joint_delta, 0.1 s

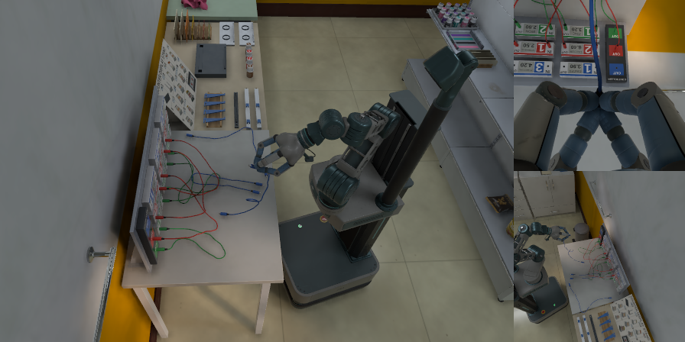R joints -47 19 -50 124 49 50 -60, 457 61 1237, 78 -15 -60, 55 61 57, 3, tips 0 -14 155, 13 0 155, 0 8 153, -8 0 153. Torso joints 579. Base. Camera 753 764 2189, -23 -57 -79, -94 33 4

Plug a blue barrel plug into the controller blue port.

R430572552458545471497497t500525483i463500470m500469474r531500475 B500500500
